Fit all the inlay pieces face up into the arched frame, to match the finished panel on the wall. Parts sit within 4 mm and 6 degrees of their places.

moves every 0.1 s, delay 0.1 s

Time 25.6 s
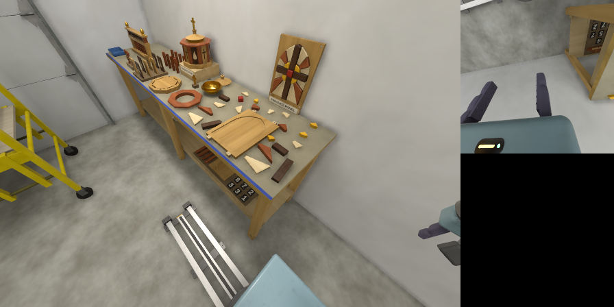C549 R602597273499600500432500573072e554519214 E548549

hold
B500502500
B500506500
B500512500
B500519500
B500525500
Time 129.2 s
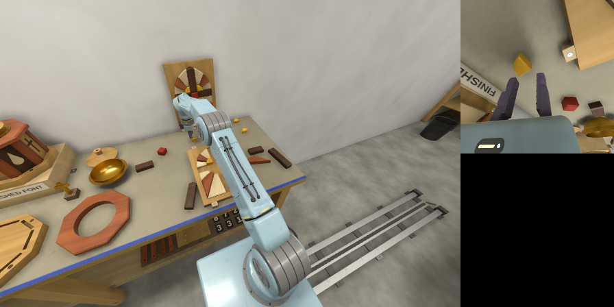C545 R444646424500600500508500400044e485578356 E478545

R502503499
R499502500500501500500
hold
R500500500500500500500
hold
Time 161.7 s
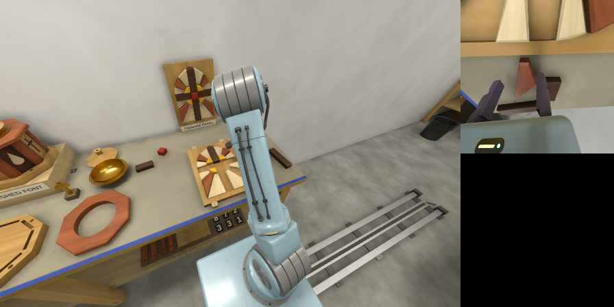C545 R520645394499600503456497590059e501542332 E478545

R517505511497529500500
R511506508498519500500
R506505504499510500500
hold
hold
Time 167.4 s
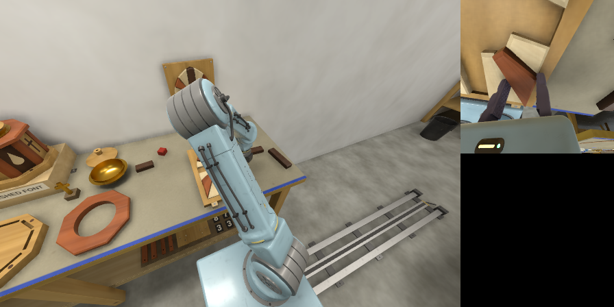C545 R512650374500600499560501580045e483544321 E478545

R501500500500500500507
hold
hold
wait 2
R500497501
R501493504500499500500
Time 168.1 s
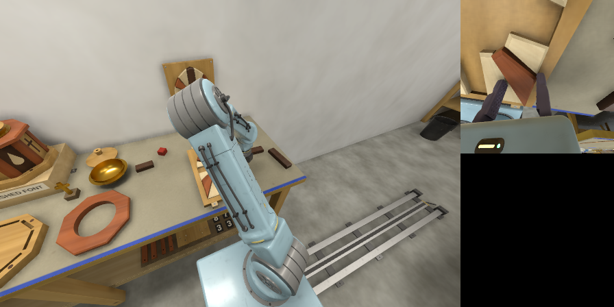C545 R512650374500600499560501580052e483544321 E478545

R501487512501495500500
R500483522502489500460
R499486537503481499460
R499492552505473499460
R499497562507469498460
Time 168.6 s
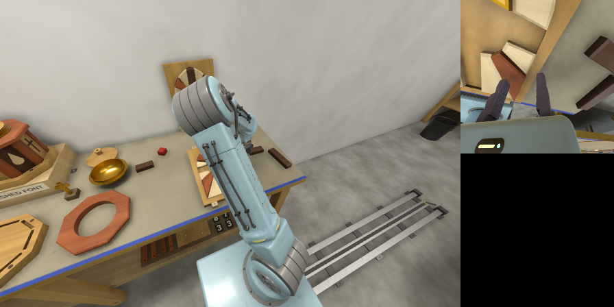C545 R512643384500600502546498589042e486543324 E478545

R499499566509467497471
R498500567510467496500
R499500567511467494500
R499500568512467493500e512524531
R499500567512468492500
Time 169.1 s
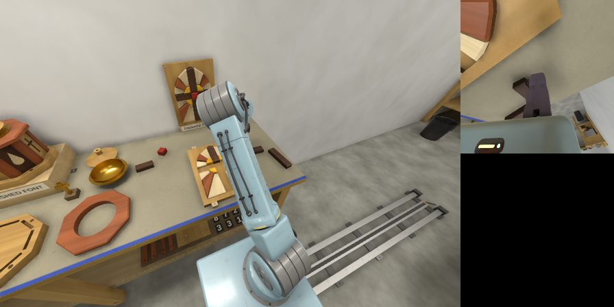C545 R511642423501598521480480596000e495556344 E478545

R499500567513468490500
R499499567514468488500
R498499568514469487500
R498500567514470486500
R499502560513473486500
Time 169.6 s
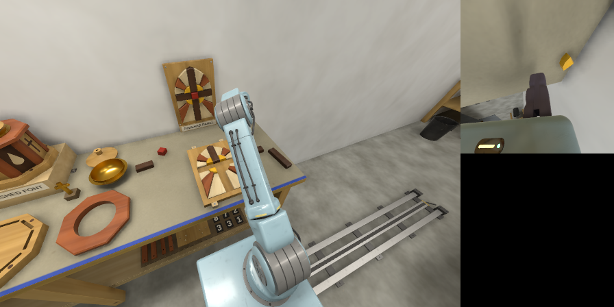C545 R511642456501591541430471566000e502569358 E478545

R499504551511478487500
R498507544510482488500
R498511533508487491500
R499511520506491494500
R500509510503496497500
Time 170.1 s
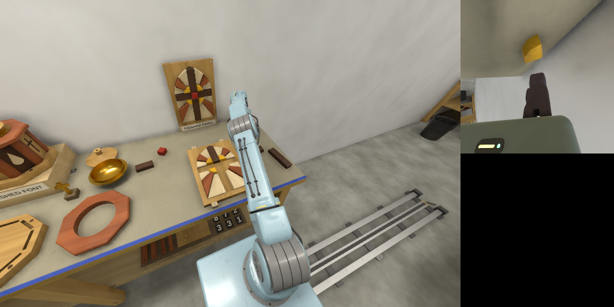C545 R510645484501581559405482526000e511596373 E478545

R499504503501499499500
hold
hold
hold
hold
hold
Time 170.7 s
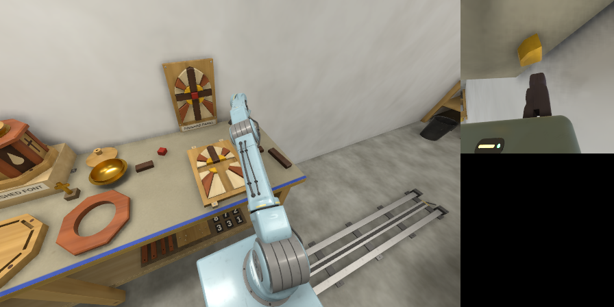C545 R510647485501580560404483524000e511598373 E478545

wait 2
R500500500501502497500
R499501501502504495500
R498504501502504494500
R500506501502504494500
R500508500502502496500
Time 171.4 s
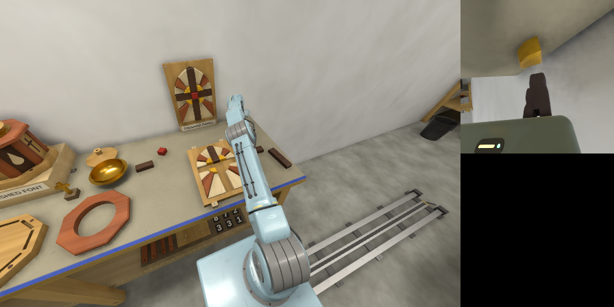C545 R510648486511577562405491529000e507600373 E478545

R499510500
R500509500
R500507500
R499503498499500500500
R498501495497501500500
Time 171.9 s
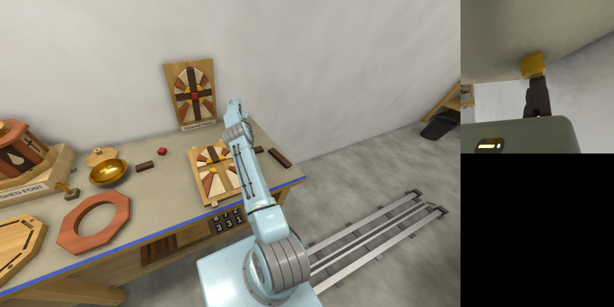C545 R510652485513577563405492529000e505601372 E478545

R495500488494501501500
R492500481492501503500
R491500476490501503500
R491501475488501503500
R490501474487501503500
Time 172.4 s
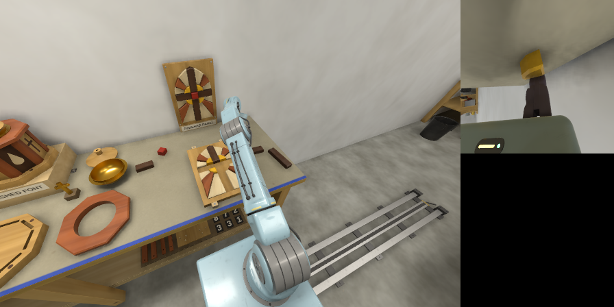C545 R506652476511585552406493532000e503595370 E478545

R490501474487501503500
R490501474488501503500
R490501474487500503500
R490500473487500503500
R490501474488501503500
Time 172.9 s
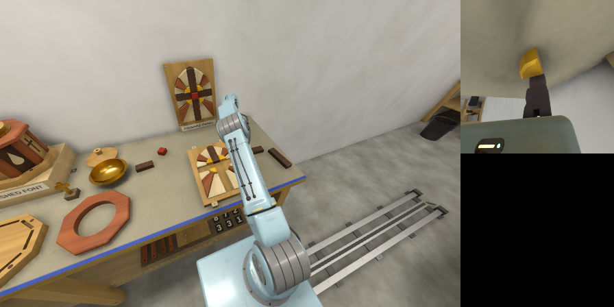C545 R501652462506595530406495535000e500588367 E478545

R491501476489501502500
R492501479489500502500
R495501486493500502500
R498499493496500501500
R499492498
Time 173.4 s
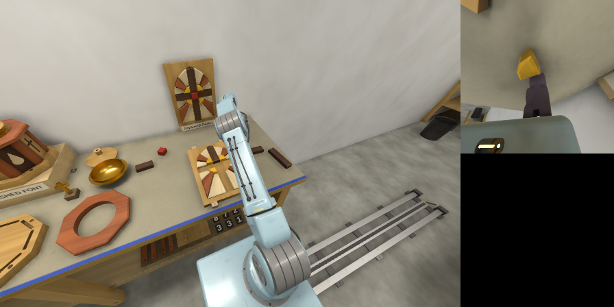C545 R497653451503599513407498536000e499584365 E478545

R500485501
R499482501499502500500
R497484500498505501540
R494490499496508502540
R492495497495511502540
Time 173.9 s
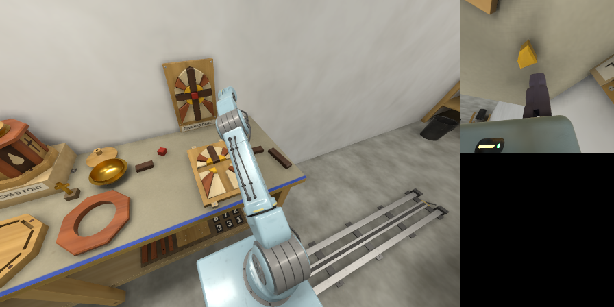C545 R495645451502600509410498543005e500584366 E478545

R490501497494512502539
R489503496494511502500
R493506498496508501500
R496507498497506501500
R498506499
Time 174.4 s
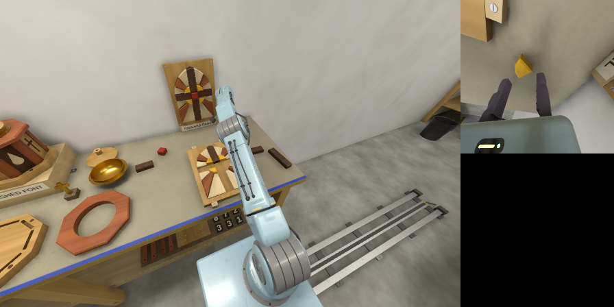C545 R491647449500600500419500558044e501592369 E478545

R499503500
hold
hold
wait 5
R503502501500497500500
R506504502500493500500
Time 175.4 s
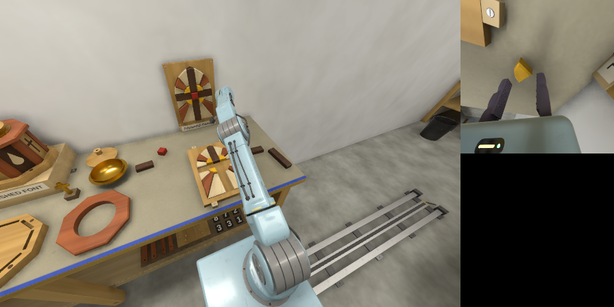C545 R491648449500600499419500558044e501593369 E478545

R508506502500491500500
R507506502500491500500
R504508501500494500500
R501510500
R500507500
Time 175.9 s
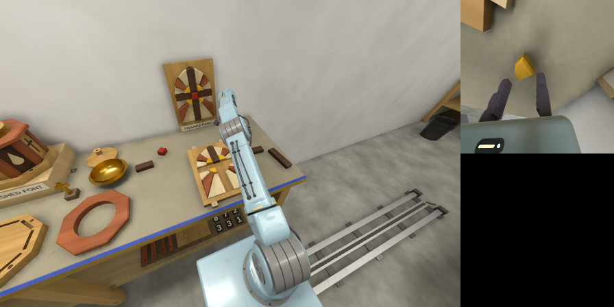C545 R494651450500600499412500547044e502594370 E478545

R500504500500500500484
hold
hold
hold
R500499500
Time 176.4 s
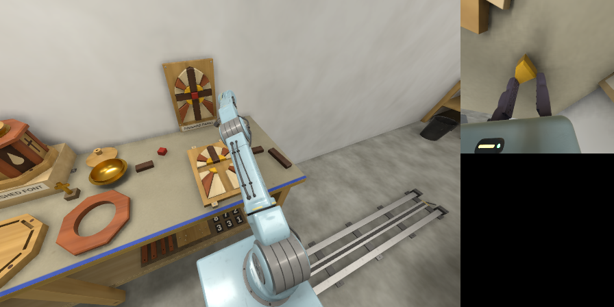C545 R494653450500600499412500547031e502594370 E478545

R500496500
R500491498500500500496
R500482490500498500500
R499475481500495500500
R498477473500493500500
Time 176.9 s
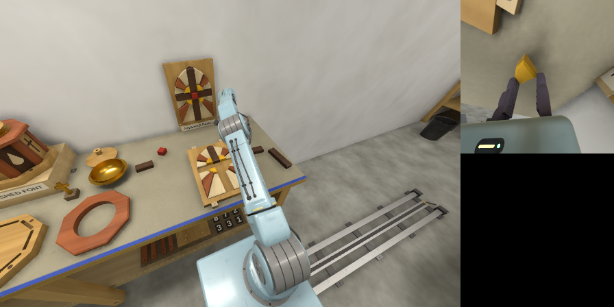C545 R494646446500600500410500544031e500584366 E478545

R497486468500492500500e485456472
R497490463500491500500
R497493458500490499500
R497498454499489499500
R496500449499487500500
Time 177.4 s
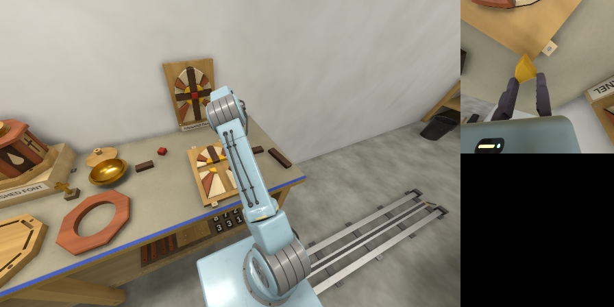C545 R492641425500600500404500527031e494560349 E478545

R496500445499486500500
R496500441499486500500
R495500441499486499500
R496500441500486499500
R496500444500486500500
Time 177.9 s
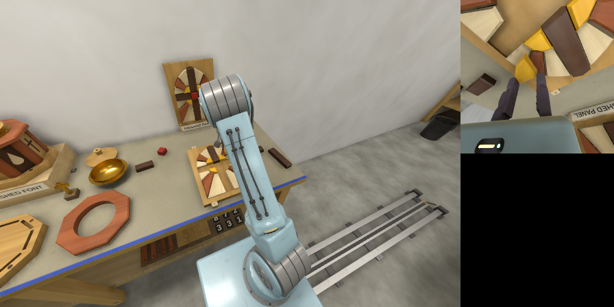C545 R490641393500600500400500500031e496541328 E478545

R497502457499489500500
R497504469499492500500
R498504482499496500500
R499503493
R500501499500499500500
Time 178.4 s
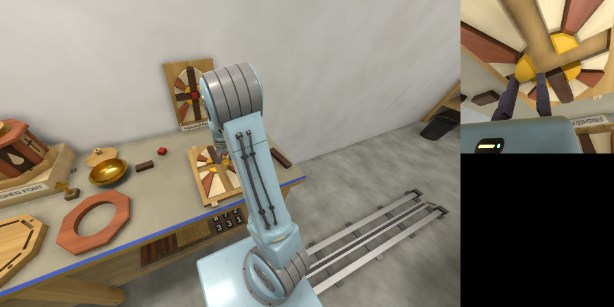C545 R489642378500600499401500487031e499536320 E478545

hold
hold
R500500500
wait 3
R499502500497501499500
R499504501495502499500
R499507501
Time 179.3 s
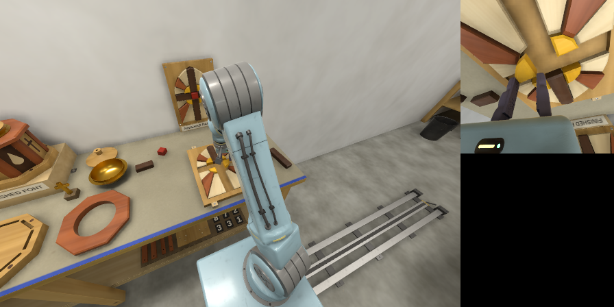C545 R489643378501600496401500488031e498537322 E478545

R500508500
R500509500
R500509500
R500509500
R500509500
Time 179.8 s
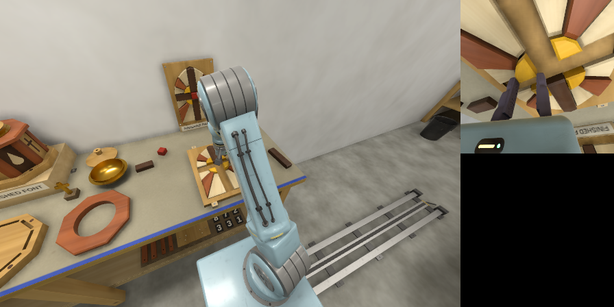C545 R489647379501600495401500488031e497538324 E478545

R500506500
R501503499
hold
R500501500500500500510
R500501500500500500506
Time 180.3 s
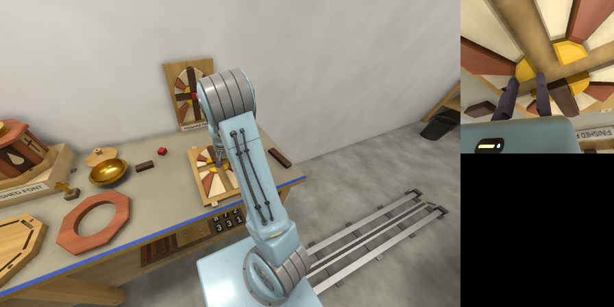C545 R489650378501600495401500488031e496540325 E478545

hold
hold
hold
hold
R499497500
R499494500
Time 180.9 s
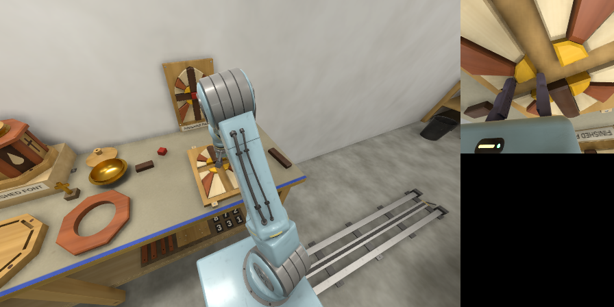C545 R489649378501600495401500488037e496539325 E478545

R499490500
R501488501500499500511
R507491503500493500500
R514496507500486501500
R524498513500476501500e515499509
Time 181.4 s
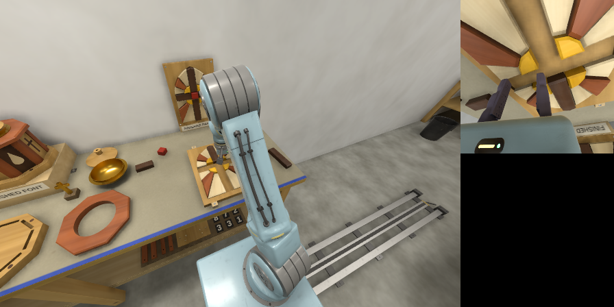C545 R492645380501600495403499478048e500538324 E478545

R533499517500467501500
R538500519501461502500
R540501520501459502500
R541500520501458501500
R541500521501457501500
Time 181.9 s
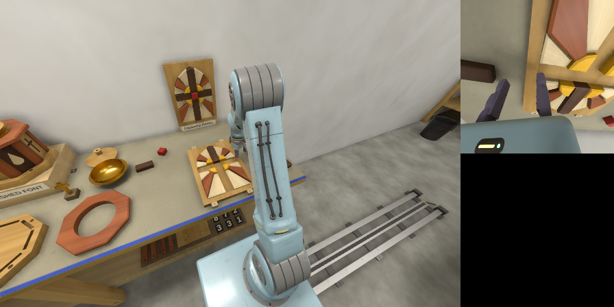C545 R512645390500600497442497419048e515539332 E478545

R542500521501457501500
R541500521501458501500
R539501520501460501500
R536502518501463500500
R526504513501472500500
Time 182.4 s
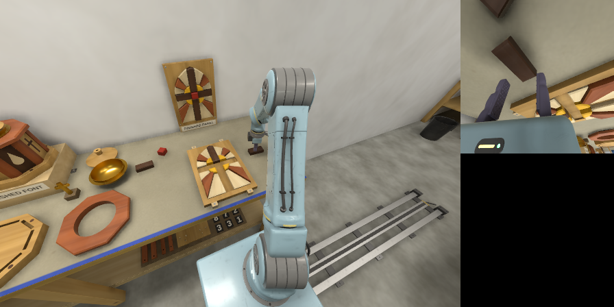C545 R533645402500600499515498401048e533543340 E478545

R517505509501481500500
R510505505500490500500
hold
R500501500
hold
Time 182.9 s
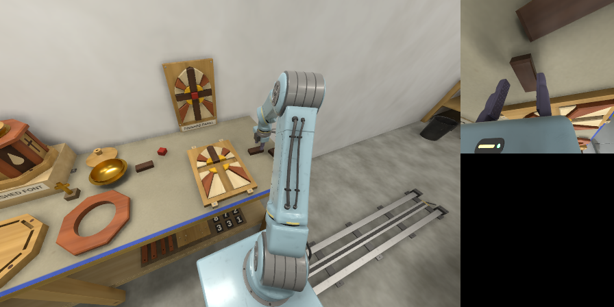C545 R538647404500600499533499406048e537545342 E478545

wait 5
R497502500
R495504499
R494506499
R494507499501499501500
R496509500
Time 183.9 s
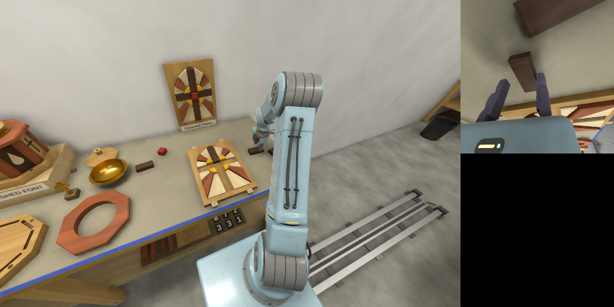C545 R536649404500600499533499406048e536545343 E478545

R499509500500500500500
R500507500
R500504500
hold
hold
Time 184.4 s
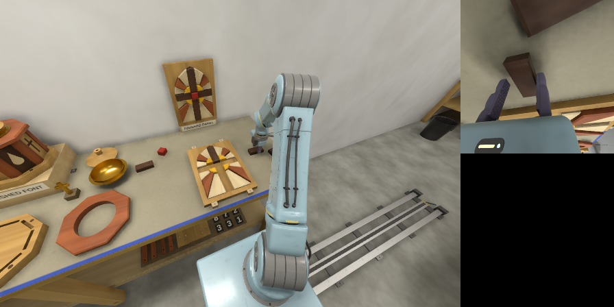C545 R535653404500600499533499406048e536547344 E478545

R500500500500500500460
R500500500500500500460
R500500500500500500460
R500500500500500500461
hold
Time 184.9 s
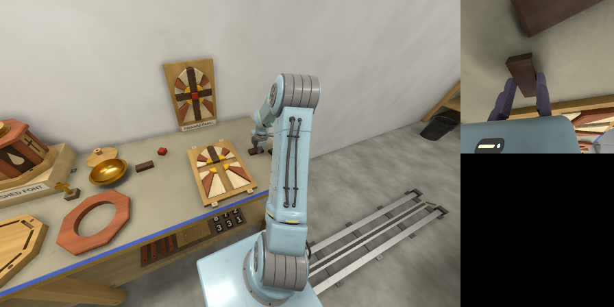C545 R535653404500600499533499406034e536547344 E478545

hold
hold
R500496500
R498491499
R492482495
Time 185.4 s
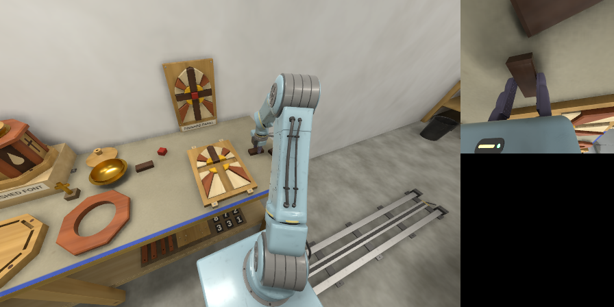C545 R535652404500600499533499406034e536546344 E478545

R484475490500499500500
R473476484e483483479
R463483478500498500500
R456491475
R454496473500498500500
